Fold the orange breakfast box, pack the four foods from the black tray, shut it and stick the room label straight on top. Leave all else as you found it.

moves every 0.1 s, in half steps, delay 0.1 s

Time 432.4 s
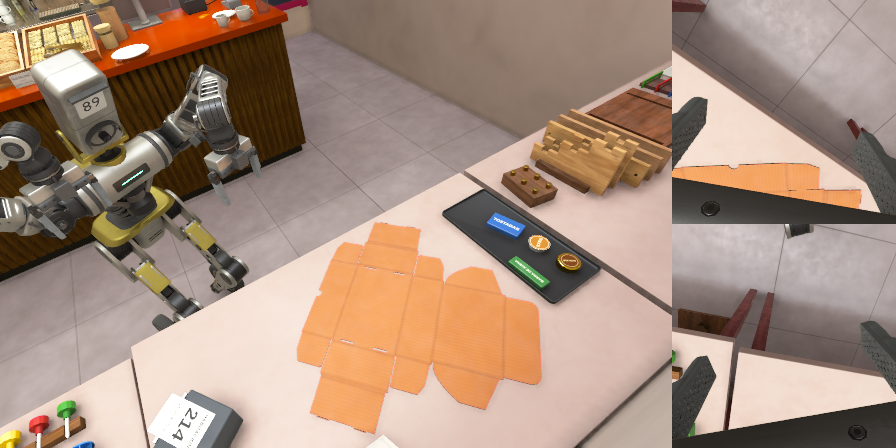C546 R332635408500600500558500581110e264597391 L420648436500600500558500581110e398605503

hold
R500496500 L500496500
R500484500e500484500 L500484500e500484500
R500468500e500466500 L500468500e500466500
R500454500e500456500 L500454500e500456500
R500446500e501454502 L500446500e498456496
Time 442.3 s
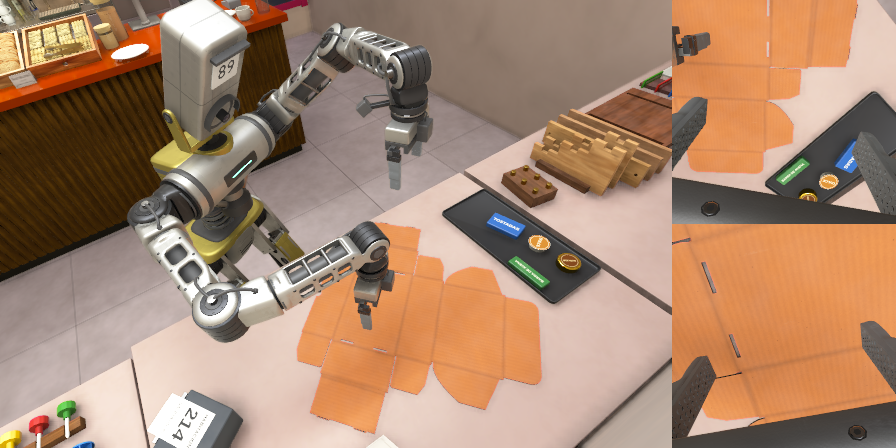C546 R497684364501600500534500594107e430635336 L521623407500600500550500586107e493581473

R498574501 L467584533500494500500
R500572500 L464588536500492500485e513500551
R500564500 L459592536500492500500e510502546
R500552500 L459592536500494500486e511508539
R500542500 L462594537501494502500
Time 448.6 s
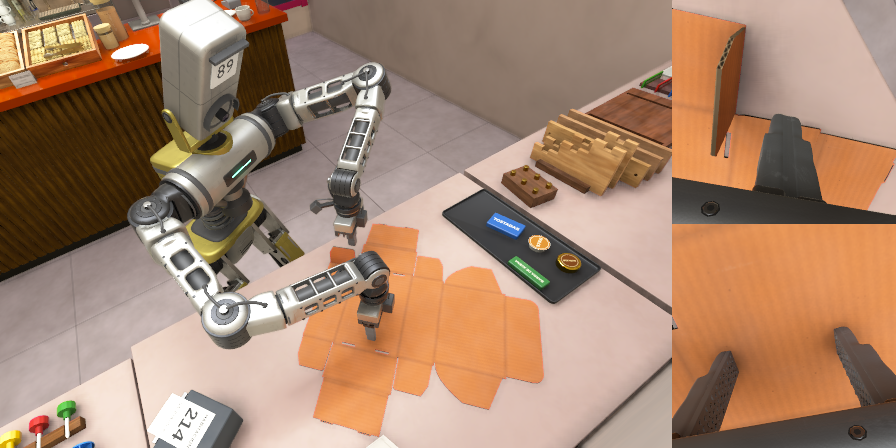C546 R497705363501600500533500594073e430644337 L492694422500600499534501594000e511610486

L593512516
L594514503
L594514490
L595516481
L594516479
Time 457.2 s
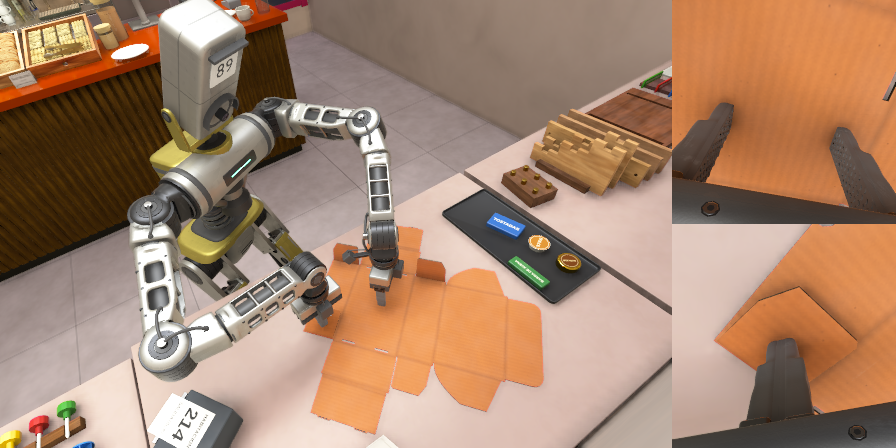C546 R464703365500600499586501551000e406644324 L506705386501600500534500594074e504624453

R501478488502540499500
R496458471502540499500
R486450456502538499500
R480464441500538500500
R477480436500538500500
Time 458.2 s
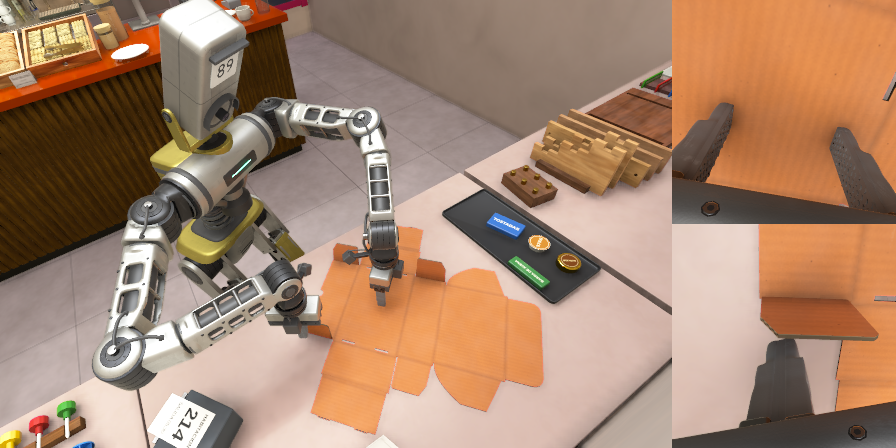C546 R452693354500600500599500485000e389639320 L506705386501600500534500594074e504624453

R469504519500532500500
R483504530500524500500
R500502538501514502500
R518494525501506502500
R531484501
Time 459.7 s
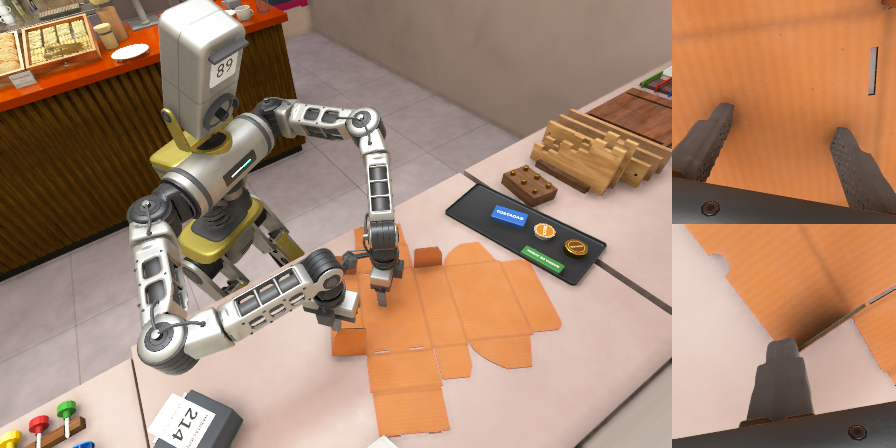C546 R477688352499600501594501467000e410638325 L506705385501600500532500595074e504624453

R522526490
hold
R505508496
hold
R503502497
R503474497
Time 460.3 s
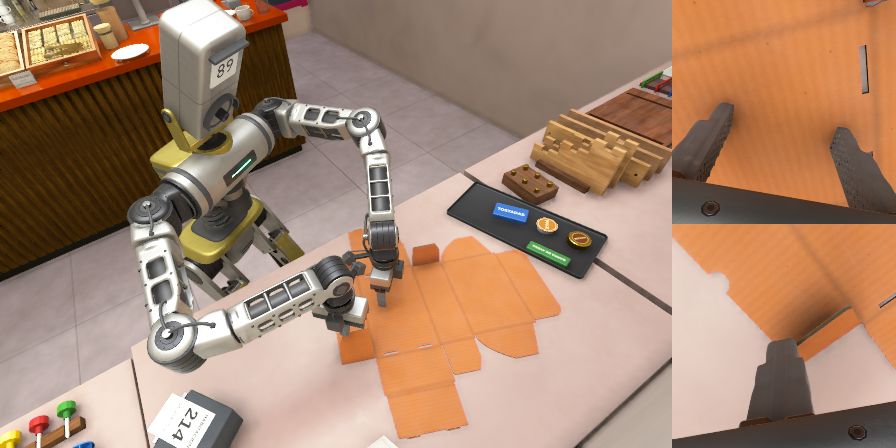C546 R479690351500600501594500467000e412639326 L506705385501600500532500595074e504624453

R507448492500498500500
R523454469500488500500
R540484444500478500500
R552512427500472500500
R555528424500472500500
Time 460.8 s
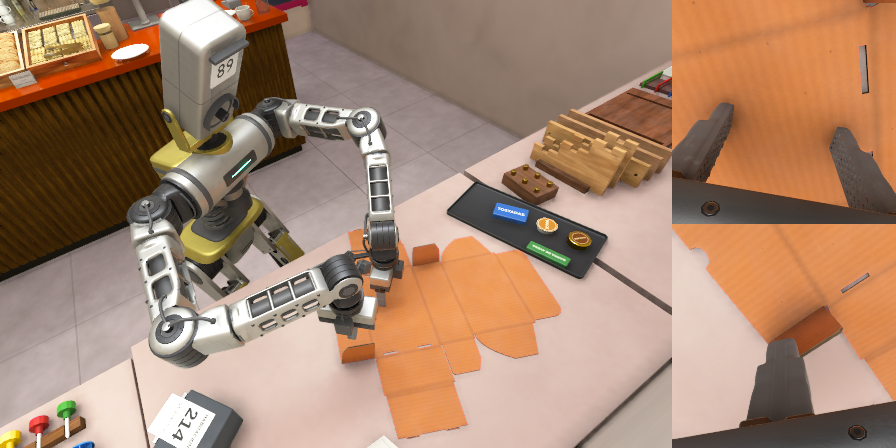C546 R486683341500600501598500480000e416636327 L506705385501600500533500595074e504624453

R555534424500472500500
R555536424497470499500
R555542428497470499500
R552548436500472500500
R544554453500476500500
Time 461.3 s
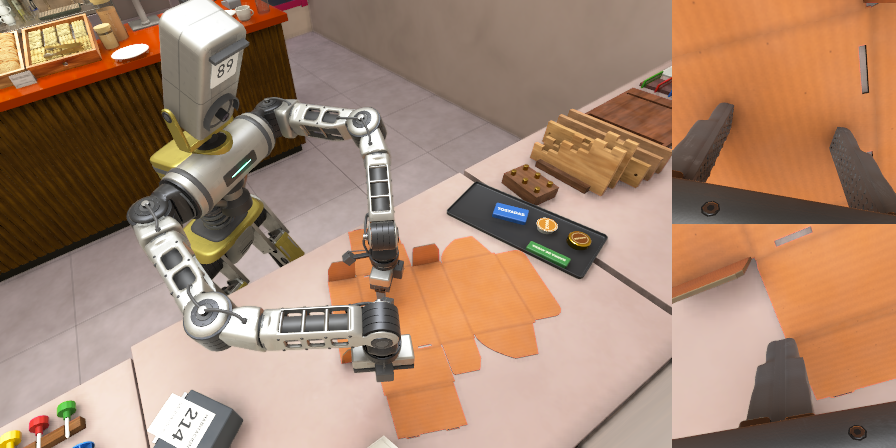C546 R500693322500600501600500506000e430637336 L506705385501600500533500595074e504624453

R538556467497478499500
R526554479497484499500
R518550492499490498500
R512538503
R509518509
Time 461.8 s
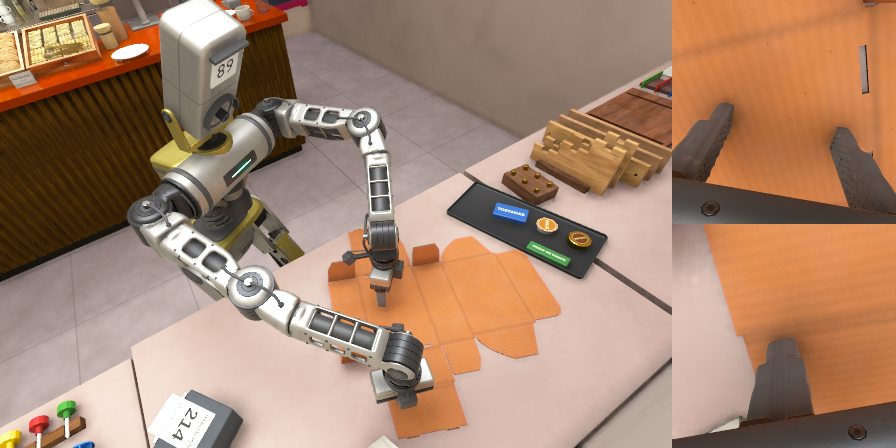C546 R506705318500600501598500518000e443641350 L506705385501600500532500595074e504624453

R509510516
R512508525
R512508530
hold
hold
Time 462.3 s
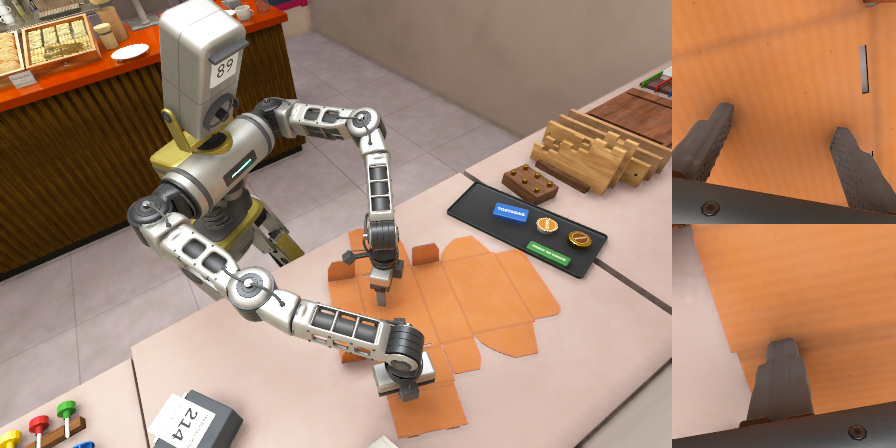C546 R507705321500600499598500518000e441641348 L506705386501600500532500595074e504624453

hold
R505472506 L517502518501490502493
R505434506 L538480535501476502484
R500400500 L555460547500466500500
R494398505500502500500 L548454546498466501491
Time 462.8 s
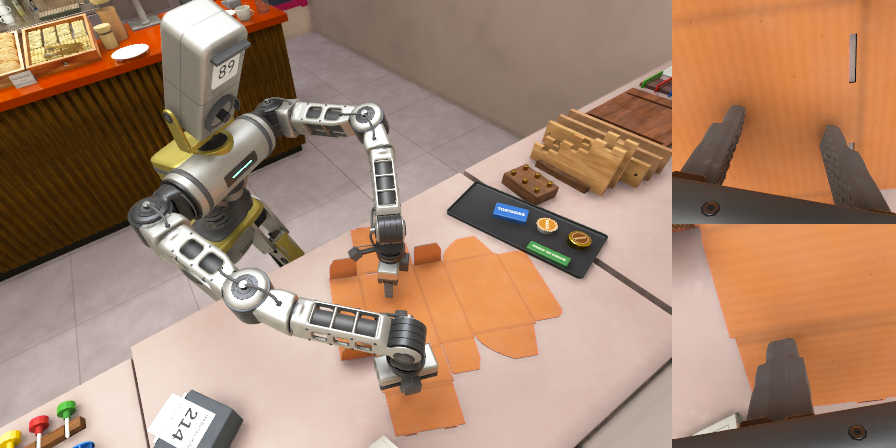C546 R508693322500600500598500518000e439636345 L512701392500600500518500598058e507621459

R479426516500506500500 L538468544500468500500
R464460532501512502500 L529480539500472500500
R451478538501516502500 L527484534500476500491
R441486549500518500500 L544486533500478500500
R426496560500522500500 L564488534500482500496
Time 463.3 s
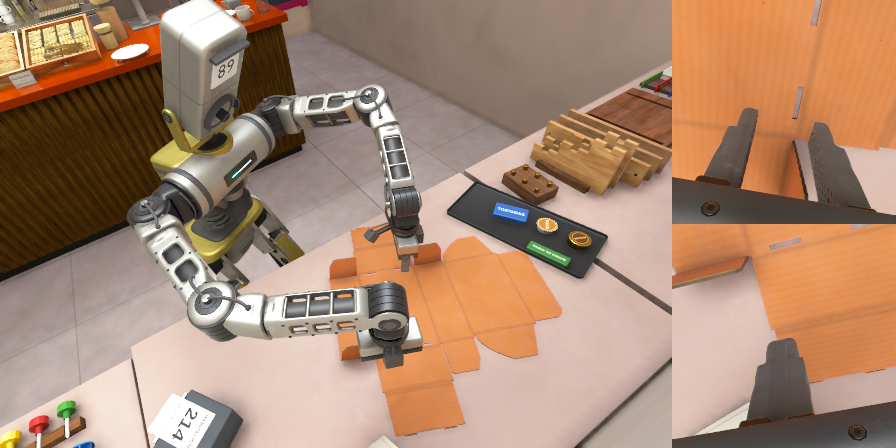C546 R496680332501600499600500506000e426632333 L524694403500600500491500600036e510617469

R419502568501526502500 L571494525500488500500
R419504568503526501500 L564498515
R445504547503518501500 L540502506
R476504520 L516500501
hold
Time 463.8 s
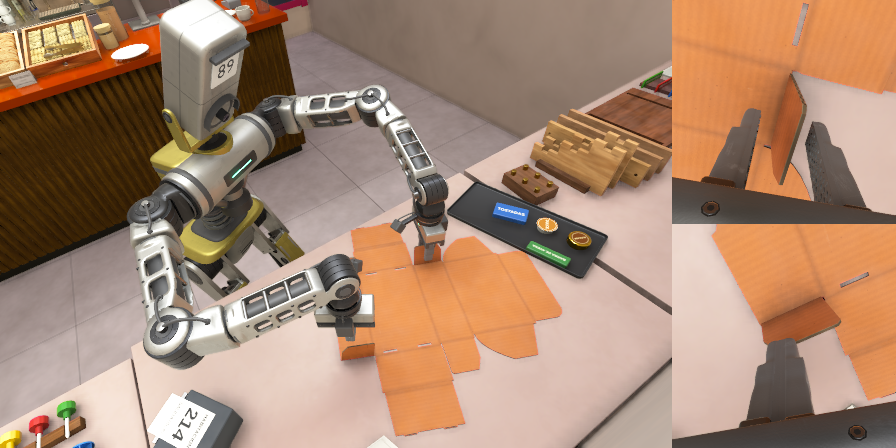C546 R482680344500600500600500490000e413634325 L535693405500600500487500599036e511619471

hold
R500502500
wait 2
R500502500 L498502501
hold
L498500501
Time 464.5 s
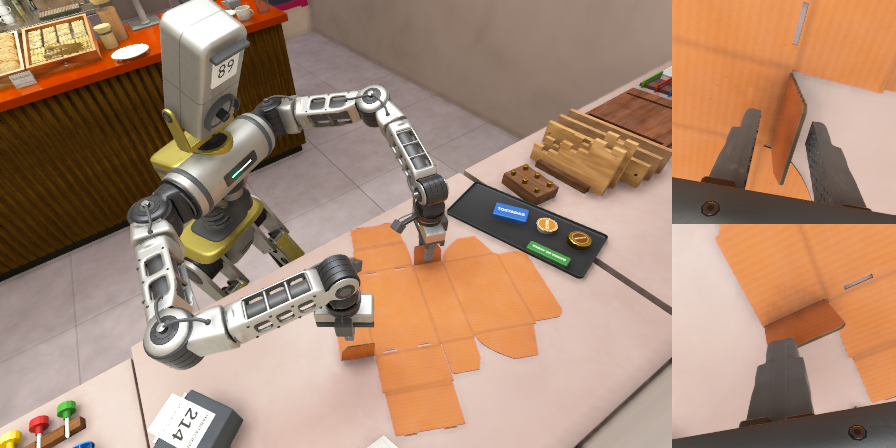C546 R482681344500600500600500490000e413634326 L535693406500600500488500599036e511619471

hold
hold
R465500529500510500500 L503500501500502500464
R432500558500522500500 L503500503500504500500
R415500570500526500500
R416502572500526500500 L501502502500502500500
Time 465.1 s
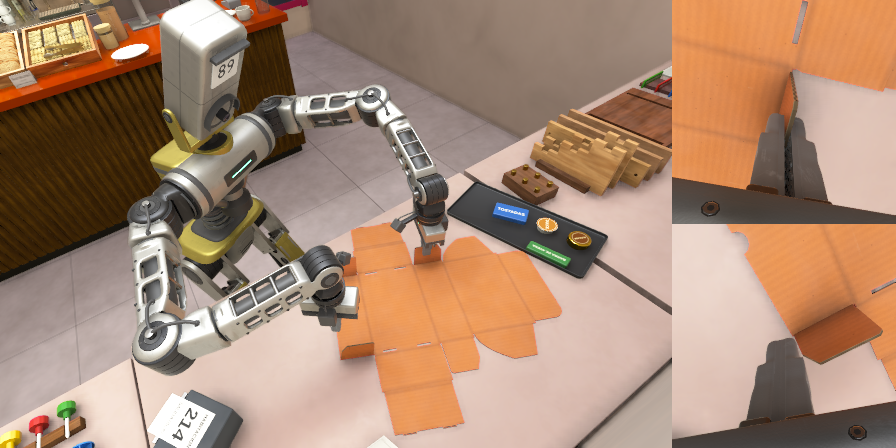C546 R471681353500600500598500478000e406635323 L535693406500600500489500599002e511619471

R416502572500526500500 L504502509500506500500
R415502570501528502500 L505500515500514500500e501492513
R415500570501528502500 L505500511502520499500
R419500568501526502500 L504500498502524499500
R428502559503522501500 L505500487500528500500
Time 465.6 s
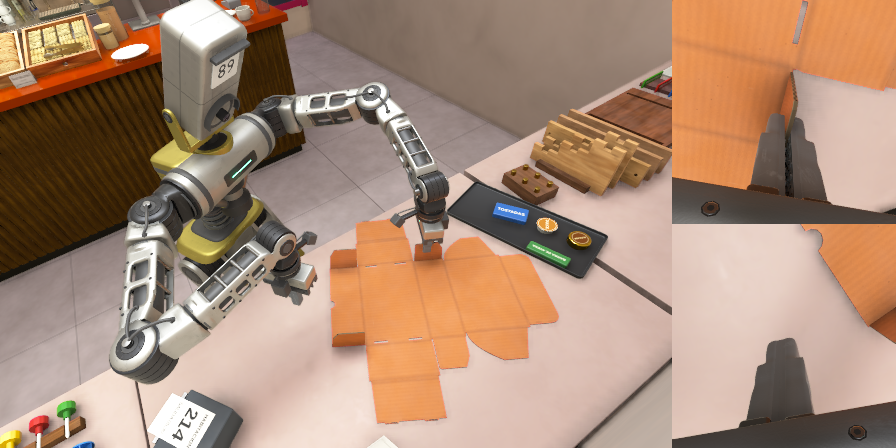C546 R447681373500600500589500454000e399636321 L536693407500600500506500600002e511619472

R441502549503518501500e496496500 L506500480500530500500
R465500529500510500500 L504500476500530500500
R487500510500504500500 L504500476500530500500
L504502476500530500500
L504500474500530500500
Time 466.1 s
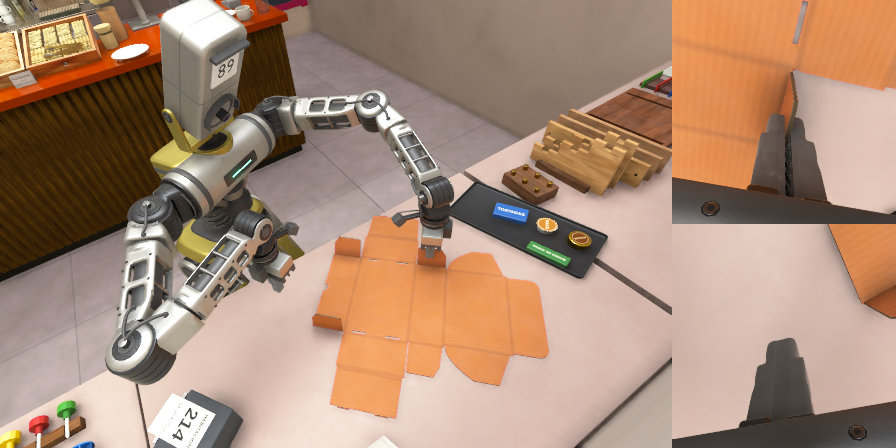C546 R441681378500600500585500448000e398636321 L537693402500600500531500595002e510621466

L504500476500528500500
L504500480500526500500
L504500485500520500500
L503500488499516498500
L501500493
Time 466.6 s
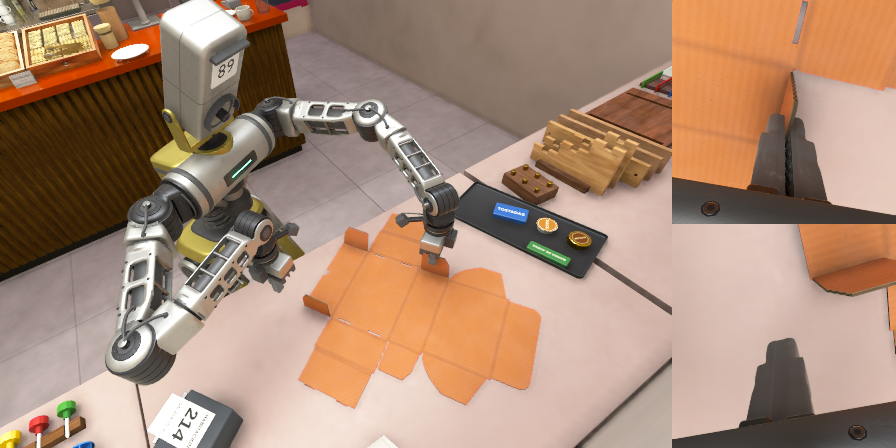C546 R441681378500600500585500448000e398636321 L538693397500600500551500586002e508624460

L501500497500502500500
L500500500
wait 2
L500500500
hold
R501498502
hold
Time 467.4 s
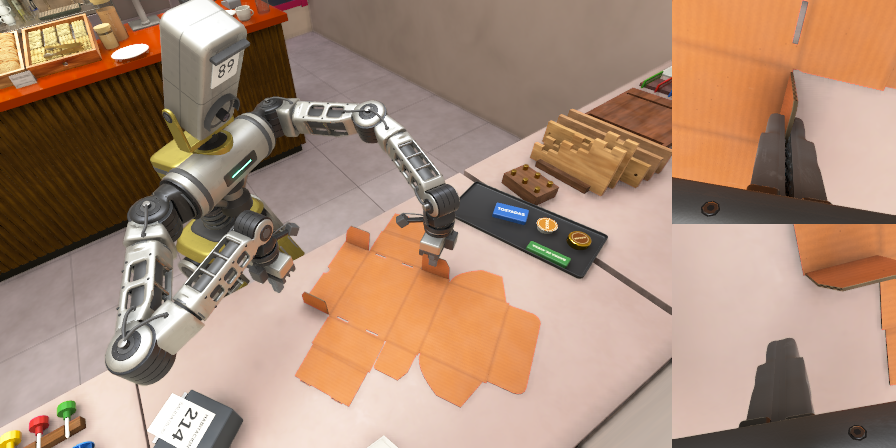C546 R441681378500600500585500448000e398636321 L538693397500600500552500585002e507624460

hold
hold
R505510502 L500500500500500500534
R510522507 L496500502500500500540
R512528508 L472504511500500500540
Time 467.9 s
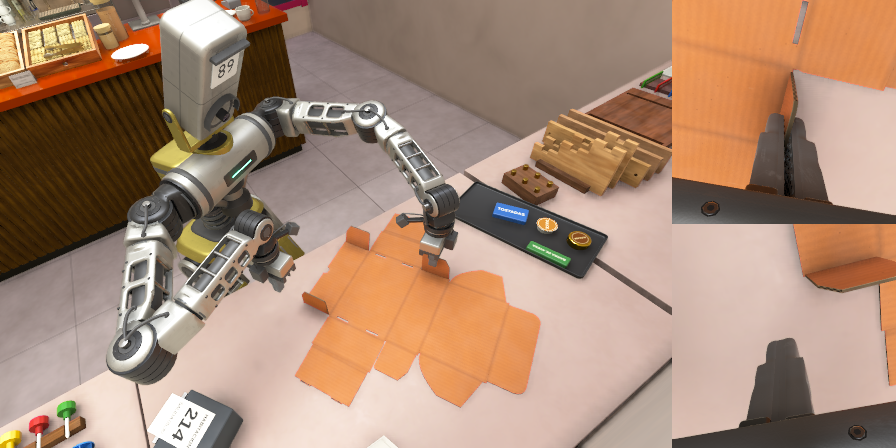C546 R442682379500600500585500448000e399637321 L538693397500600500552500585032e508624460

R513528509 L444506521500500500540
R513528509 L419510515500500500532
R513528509 L407516499500500500521
R512528508 L405524475502500499500e491488480
R512526508 L412528461502500499507
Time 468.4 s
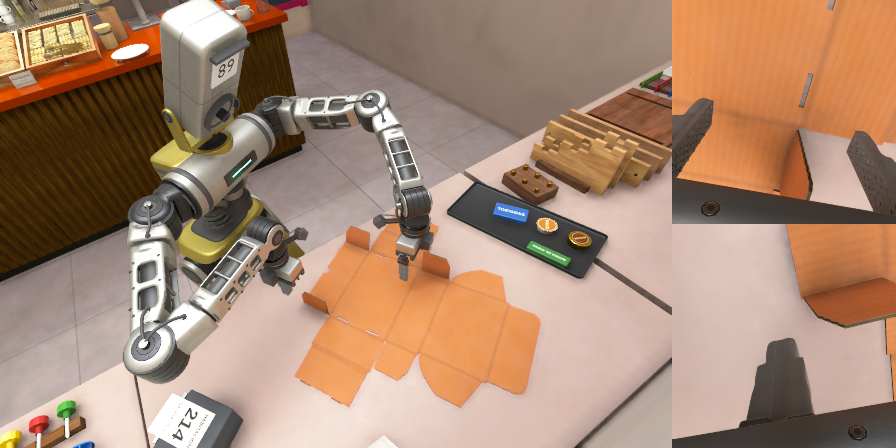C546 R445690381500600500585500448000e403641323 L520696398501600500552500585103e509620465

R515520509 L430536462
R513514509 L451546474
R509508505 L474548488
L491542495
L499536503
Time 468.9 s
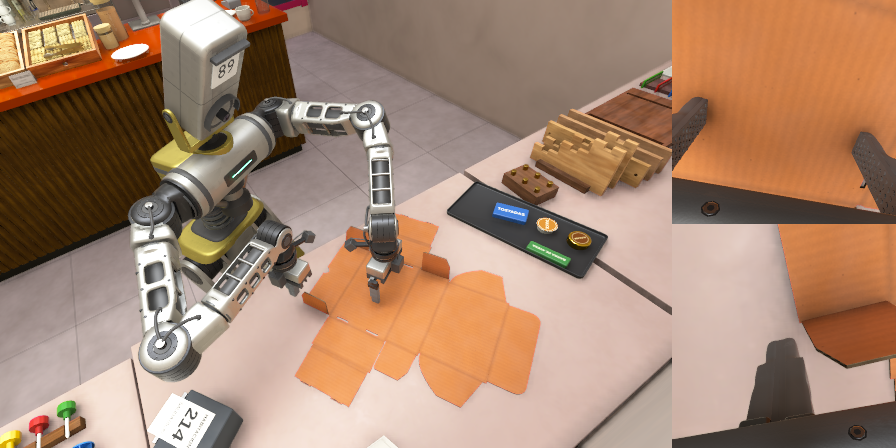C546 R448694383500600500585500448000e406643324 L506705391501600500552500586110e506623458

R502502499
hold
hold
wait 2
R505500496
R506500495
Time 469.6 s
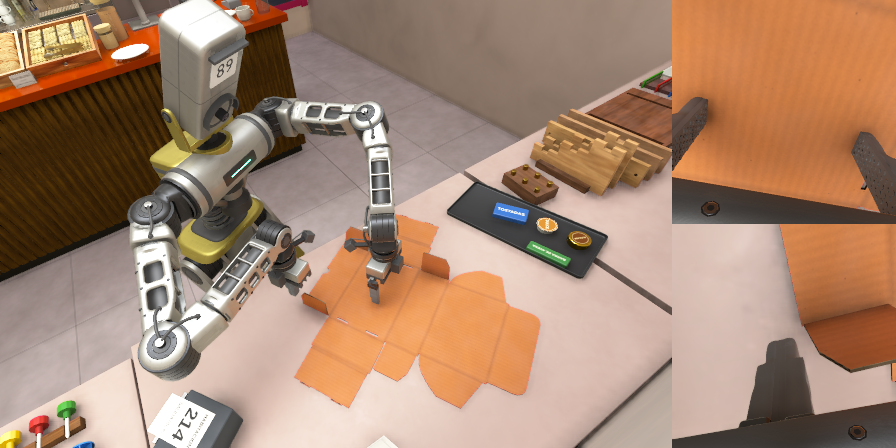C546 R448694383501600500585500448000e406644324 L506705391501600500552500586110e506623458

R505500496
hold
hold
R517492490
R531480481
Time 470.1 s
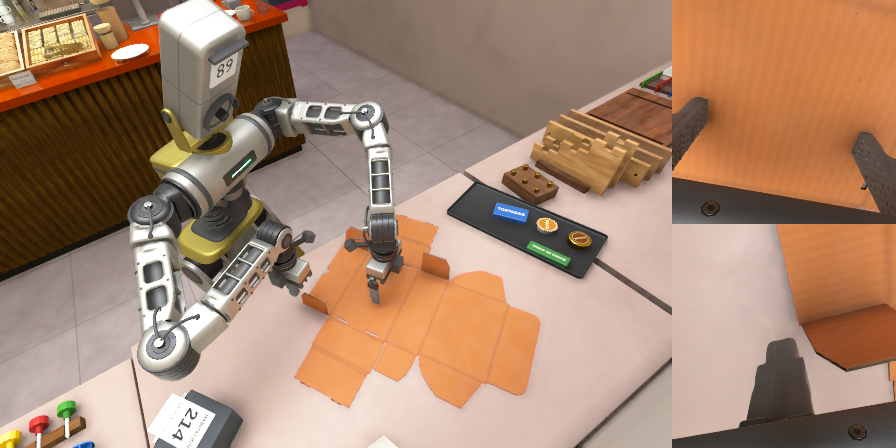C546 R449693382501600500585500448000e406643324 L506705391501600500552500586110e506623458

R541470474
R545464473
R557466465 L498536505504502500500
R564476462
R567490458
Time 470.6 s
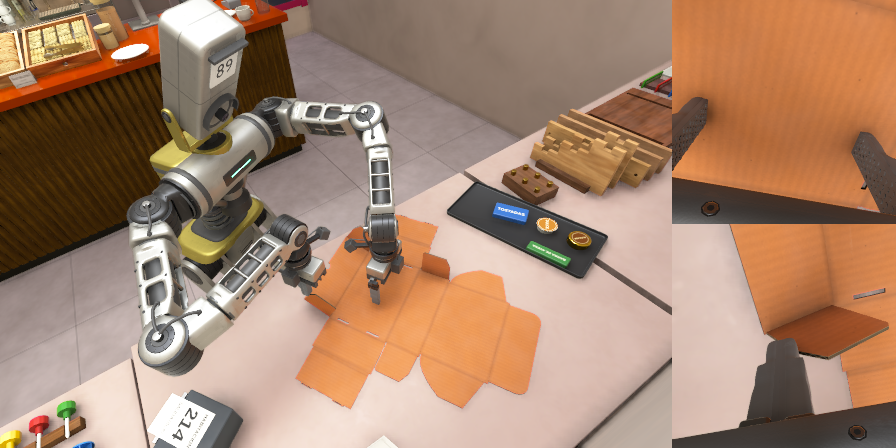C546 R461684375500600500585500448000e410638325 L507705391501600499551500586110e506623458

R563504460
R542512472
R518514487
hold
hold
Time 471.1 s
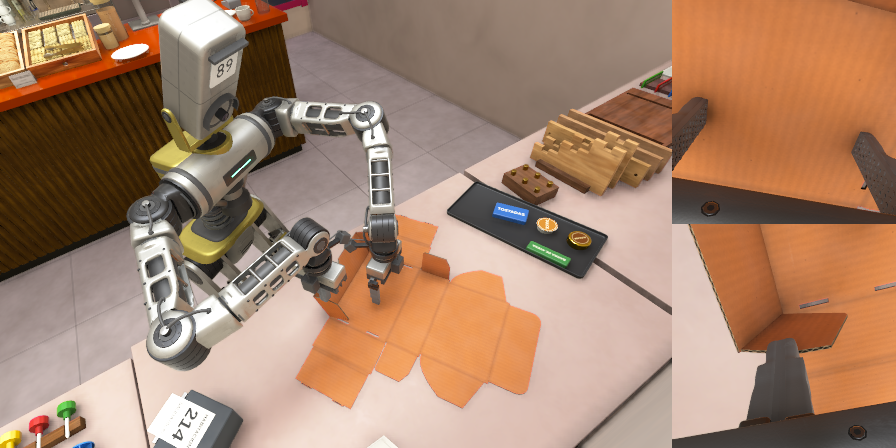C546 R469683370501600500585499448000e413638326 L507705391501600499551500586110e506623458

R522528485
R538542473
R537552474
R523556483
R507550492
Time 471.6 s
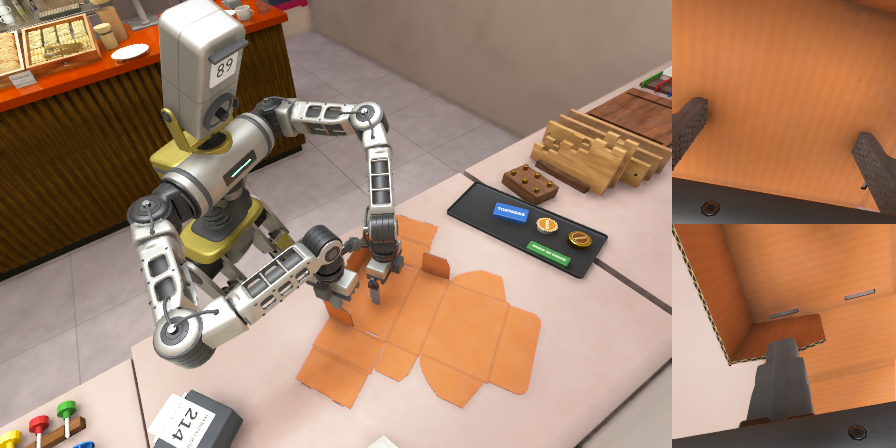C546 R478686365503600499585497447000e415639327 L506705391501600499551500586110e506623458

hold
hold
R492508502
R496480495501496506500
R513476466502488504500
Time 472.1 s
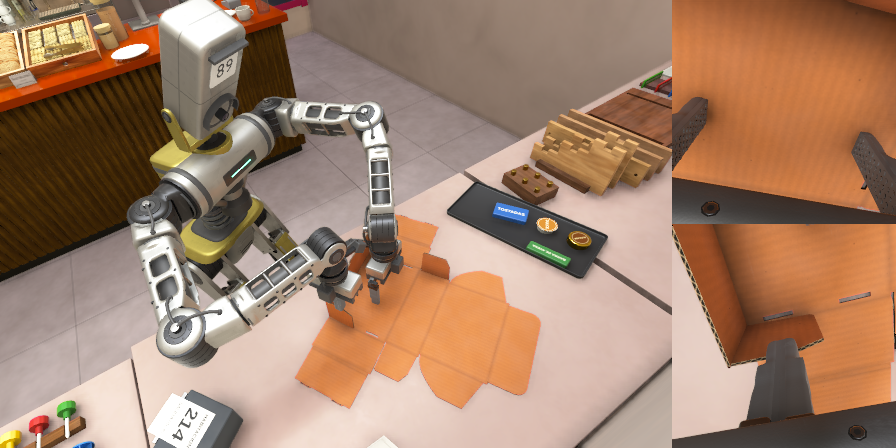C546 R477684365501600500586499449000e416638327 L506705391501600499552500586110e506624458

R532488435501478502500
R538512416500472500500
R539528414500472500500
R539536412500472500500
R539536414500470500500
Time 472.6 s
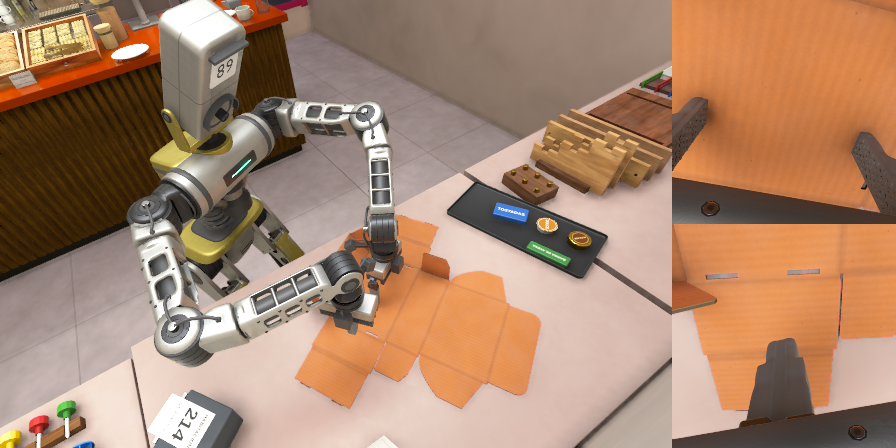C546 R486687345500600501595500469000e416637327 L506705391501600500552500586110e506623458

R539542418498470501500
R541552426500470500500
R538560443499472498500
R532562459499476498500
R524558480498484501500
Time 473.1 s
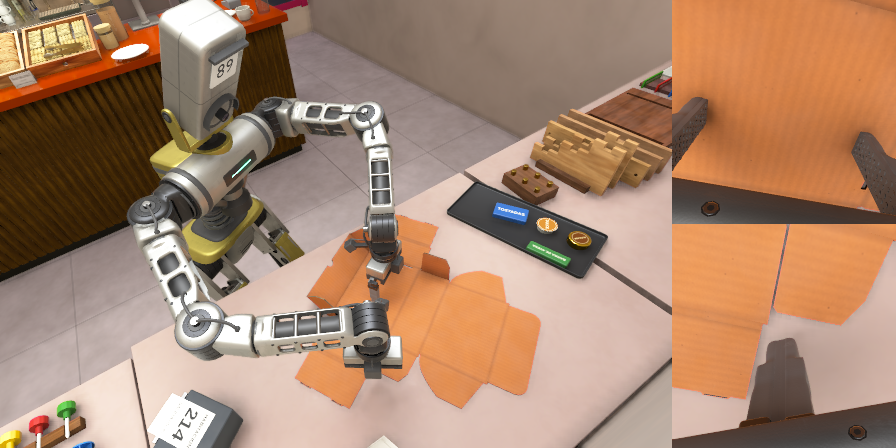C546 R495699328500600501600500494000e423641332 L506705391501600500552500586110e506623458

R515548495
R511528506499498498500
R509510511
R513504518
R515504517
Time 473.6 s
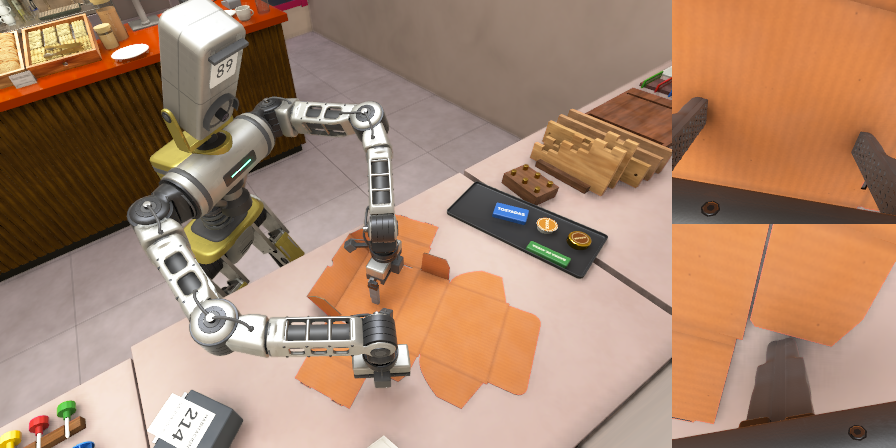C546 R497705329500600500600500497000e426644335 L506705391501600500552500586110e506623458

R514504516
hold
hold
hold
R512500512
R513494509504496498500
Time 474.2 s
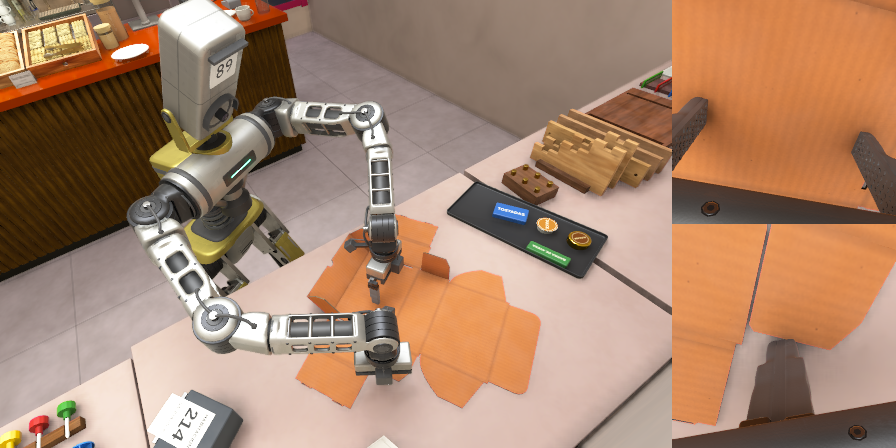C546 R498705329500600498600500497000e427644335 L506705391501600500551500586109e507623458

R511484510
R509476511
R512468516
R516464521
R520462528
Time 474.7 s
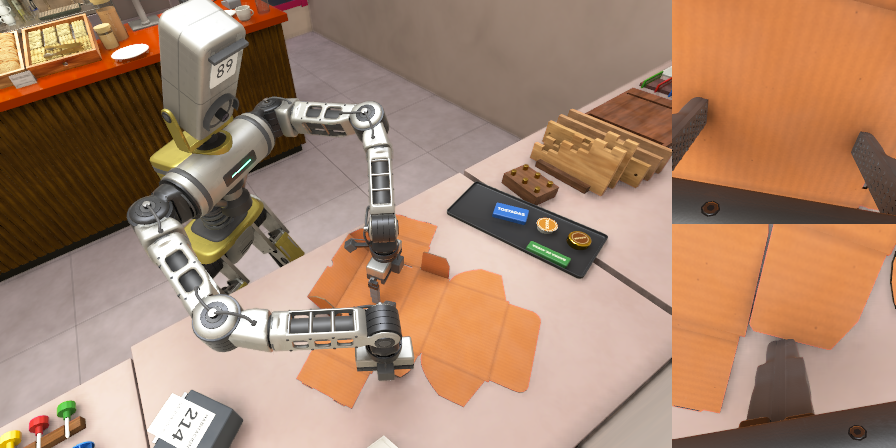C546 R499699330500600499600500498000e428640335 L507705391501600500551500586109e507623458

R526464537
R530470546
R533484553504502500500
R535506557503514501500
R533518548502528499500
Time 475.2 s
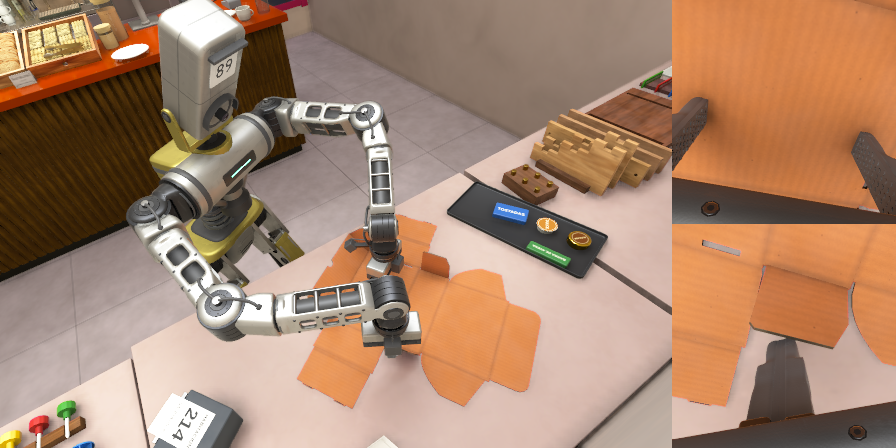C546 R506691342500600500600500494000e434637340 L507705391501600500551500586109e506623458

R528528542502534499500
R524536533502534499500
R521540530500534500500
R519540527501536502500
R516540521501536502500
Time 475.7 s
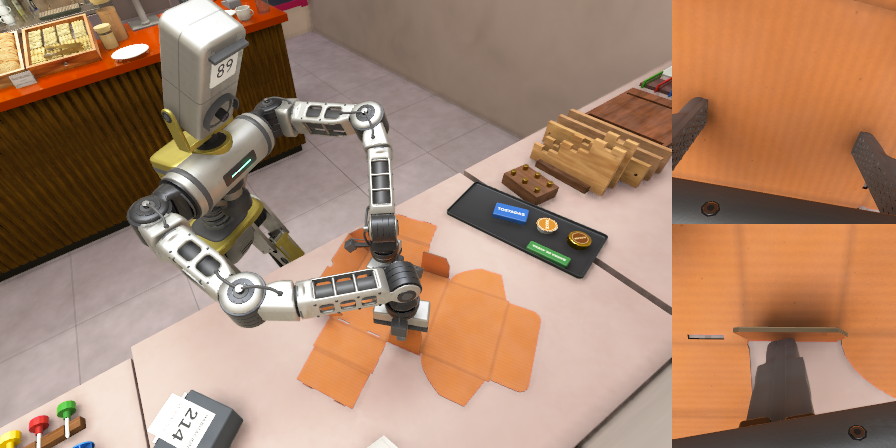C546 R512699351500600500593500463000e440641347 L507705391501600500551500586109e506623458

R513538514500532500500
R508534507500520500500
R505524502
R502502495
R496478486
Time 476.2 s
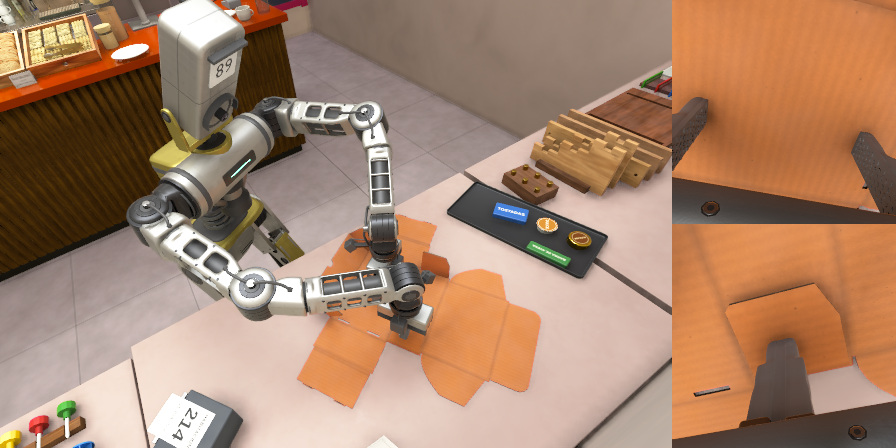C546 R513703353500600500586500448000e442643350 L507705391501600500551500586109e506623458

R487456473
R479452459
R471466447
R468482440500500500540
R478492457500500500540
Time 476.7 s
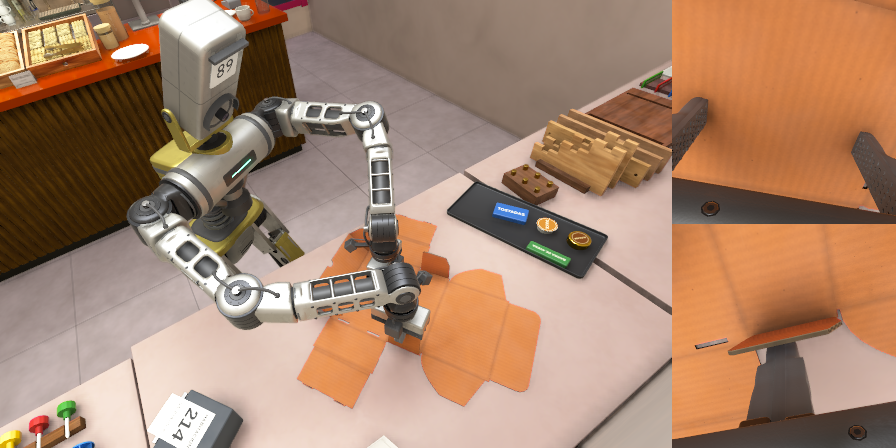C546 R506693342500600500586500449012e434639340 L507705391501600500551500586109e506623458

R495496485500500500540
R506500504501500502540
R509502511501500502540
R513504518500500500530
R515504524
